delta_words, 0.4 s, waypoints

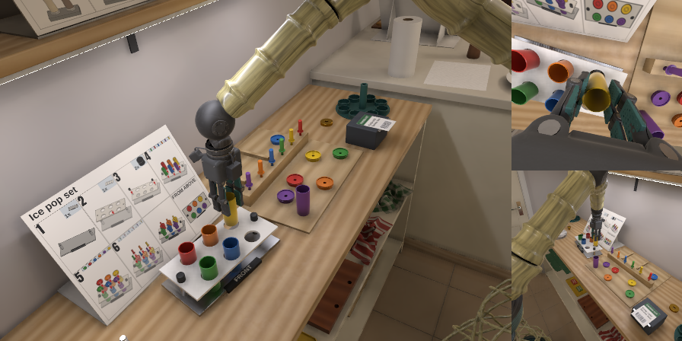R -122 624 758, 0 100 0, 66 0 75, 35. Base. Camera 1616, -5 58 82, 100 8 0

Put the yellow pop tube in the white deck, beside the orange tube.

R left 1 down 10 close 10 B500500500
